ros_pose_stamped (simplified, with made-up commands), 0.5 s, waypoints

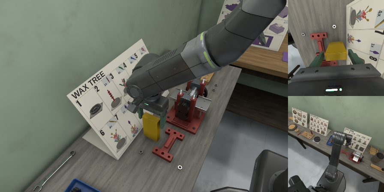R 545 9 110, 0 0 -100, 100 0 0, 80. Camera 326 355 626, 42 -59 -69, -84 -54 -5
pose: {position: {x: 0.5450, y: 0.0090, z: 0.1099}, orientation: {x: 0.706, y: 0.708, z: -0.001, w: 0.001}}
gripper: {position: 0.0803}

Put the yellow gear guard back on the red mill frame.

pose: {position: {x: 0.5450, y: 0.0091, z: 0.1100}, orientation: {x: 0.706, y: 0.708, z: -0.001, w: 0.001}}
gripper: {position: 0.0523}
